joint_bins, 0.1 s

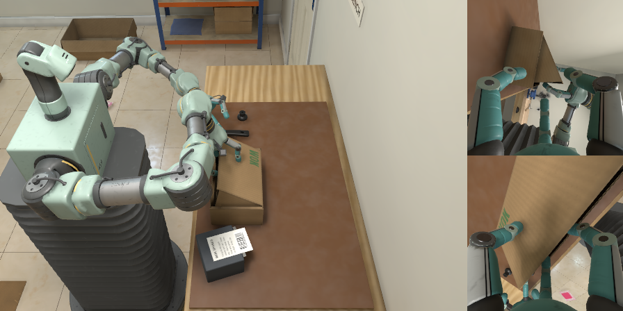R joints 103 10 -91 109 -129 109 64, 460 28 148, 30 0 -95, -95 2 -30, 78, tips 0 -48 147, 38 25 146, -40 25 146. L joints 13 76 -32 126 -23 17 -60, 440 209 135, 54 -83 -10, 57 27 78, 70, tips 0 43 146, 37 -21 147, -37 -22 147. Torso joints 373. Base. Camera 516 -794 1077, -2 67 -74, 100 1 -2

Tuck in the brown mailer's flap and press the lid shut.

128 127 124 137 117 129 138 141 128 127 127 128 128 128 128 128 128 125 129 131 128 130 129 126 124 128 128 128 128 128 128 128 128 128 128 128 128 128
